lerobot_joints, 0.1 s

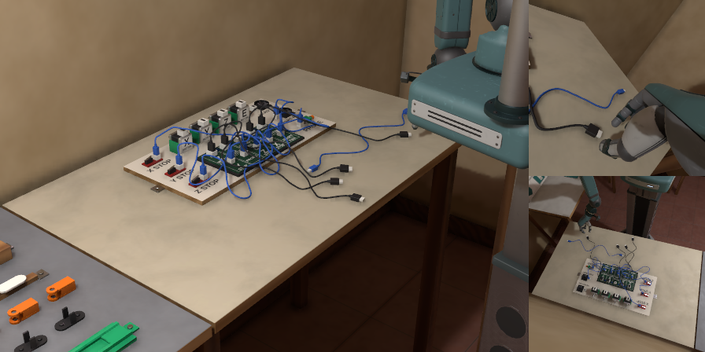R joints 34 60 125 -44 17, 439 -228 50, 14 11 -98, 68 -73 1, 14, tips 15 26 125, 15 67 126, 7 43 74. Torso joints 836. Base. Camera -654 1175 867, 67 -56 -49, -64 -76 -1
{"j1.pos": 34.1, "j2.pos": 59.8, "j3.pos": 125.3, "j4.pos": -43.7, "j5.pos": 16.5, "grip.pos": 15, "thumb_x.pos": 15.4, "thumb_y.pos": 26.3, "thumb_z.pos": 124.7, "index_x.pos": 14.7, "index_y.pos": 67.2, "index_z.pos": 125.5, "middle_x.pos": 6.6, "middle_y.pos": 43.4, "middle_z.pos": 73.8, "t1.pos": 836.2, "forward.pos": 0.0, "left.pos": 0.0, "turn_left.pos": 0.0}

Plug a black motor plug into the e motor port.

{"j1.pos": 33.9, "j2.pos": 59.9, "j3.pos": 125.0, "j4.pos": -43.7, "j5.pos": 16.1, "grip.pos": 14, "thumb_x.pos": 15.4, "thumb_y.pos": 26.1, "thumb_z.pos": 124.7, "index_x.pos": 14.7, "index_y.pos": 67.4, "index_z.pos": 125.8, "middle_x.pos": 6.6, "middle_y.pos": 43.5, "middle_z.pos": 73.8, "t1.pos": 836.2, "forward.pos": 0.0, "left.pos": 0.0, "turn_left.pos": 0.0}
